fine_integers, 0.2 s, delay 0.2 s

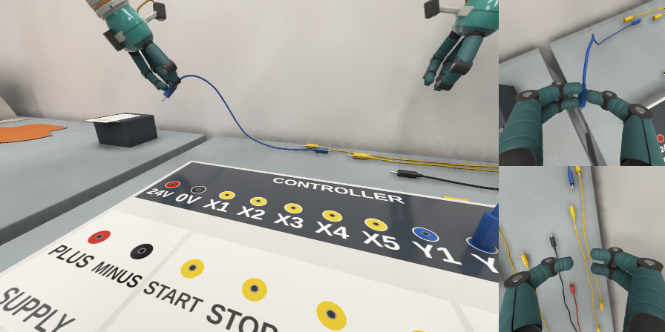R 621 -353 961, 24 13 -96, 87 -46 15, 22, tips 0 -20 129, 12 19 130, -12 19 130. L 677 165 961, 35 -42 -84, -76 -66 1, 5, tips 0 14 131, 12 -7 131, -12 -11 131. Base. Head 0 23. Camera 193 0 983, 92 0 -39, 0 -100 0
62099,-35268,96132,26435,16198,4272,2215,0,-2006,12915,1151,1910,13046,-1152,1928,13049,67661,16457,96135,25486,-11575,7441,540,0,1353,13085,1152,-736,13123,-1151,-1060,13109,0,0,0,7,4010

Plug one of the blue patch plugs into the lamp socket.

62114,-35361,96134,26416,16209,4260,2179,0,-2012,12906,1151,1921,13038,-1152,1939,13041,67686,16193,96195,25486,-11576,7446,0,0,-648,11473,1151,633,12273,-1152,729,11983,-1,-4,0,9,4007
